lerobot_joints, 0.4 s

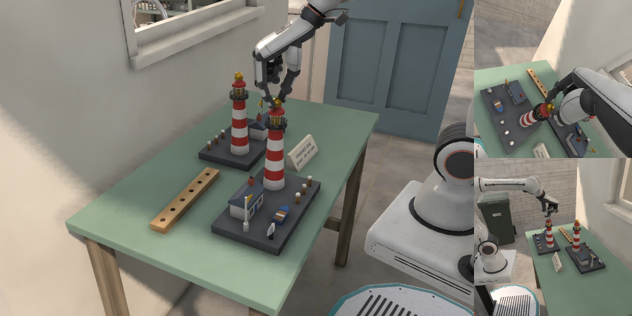R joints -13 -19 114 4 64 -55, 466 180 285, -2 0 -100, 73 68 -2, 0, tips 6 53 176, 36 81 178, 9 63 99, -14 59 88, -31 58 79. Torso joints 410. Base. Camera -68 939 666, 57 -64 -51, -76 -65 -2
{"j1.pos": -12.6, "j2.pos": -18.8, "j3.pos": 114.2, "j4.pos": 4.5, "j5.pos": 64.0, "j6.pos": -55.1, "grip.pos": 0, "thumb_x.pos": 6.2, "thumb_y.pos": 53.1, "thumb_z.pos": 175.8, "index_x.pos": 36.0, "index_y.pos": 81.3, "index_z.pos": 178.3, "middle_x.pos": 9.2, "middle_y.pos": 63.3, "middle_z.pos": 98.9, "ring_x.pos": -14.2, "ring_y.pos": 58.8, "ring_z.pos": 88.2, "little_x.pos": -31.1, "little_y.pos": 58.4, "little_z.pos": 79.5, "t1.pos": 410.1, "forward.pos": 0.0, "left.pos": 0.0, "turn_left.pos": 0.0}

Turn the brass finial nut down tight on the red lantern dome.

{"j1.pos": -12.6, "j2.pos": -18.8, "j3.pos": 114.2, "j4.pos": 4.5, "j5.pos": 64.0, "j6.pos": -55.1, "grip.pos": 0, "thumb_x.pos": 21.3, "thumb_y.pos": 54.6, "thumb_z.pos": 174.4, "index_x.pos": 25.5, "index_y.pos": 79.2, "index_z.pos": 175.8, "middle_x.pos": 9.2, "middle_y.pos": 63.2, "middle_z.pos": 98.9, "ring_x.pos": -14.3, "ring_y.pos": 58.8, "ring_z.pos": 88.5, "little_x.pos": -30.5, "little_y.pos": 58.5, "little_z.pos": 79.0, "t1.pos": 410.1, "forward.pos": 0.0, "left.pos": -0.1, "turn_left.pos": 0.0}
